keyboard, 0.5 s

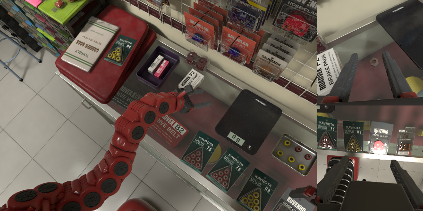R 286 686 -11, 0 100 0, 79 0 -62, 80. L 63 870 364, 69 64 33, 43 0 -90, 46. Camera 940, -12 92 36, 99 13 0

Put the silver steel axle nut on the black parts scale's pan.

R> w1 L> d2 f2 s1 q1
